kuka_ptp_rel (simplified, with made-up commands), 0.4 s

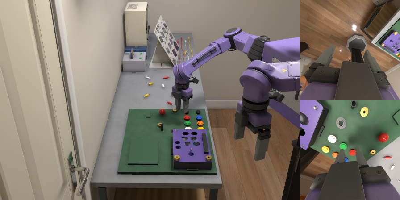R joints 113 105 47 119 -79 -89 16, 341 -455 99, 0 1 -100, 47 -88 -1, 35. L joints 162 42 30 112 -18 -93 65, 439 242 392, 0 0 -100, 0 -100 0, 94. Torso joints 828. Base. Camera 939 897 982, -27 -83 -49, -95 32 -2

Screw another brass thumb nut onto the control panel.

R: PTP_REL {A1 1.93, A2 -0.62, A3 -4.43, A4 -15.07, A5 1.29, A6 7.27, A7 -40.86}
L: PTP_REL {A1 0.02, A2 0.10, A3 -0.06, A4 0.01, A5 -0.05, A6 -0.02, A7 -0.05}
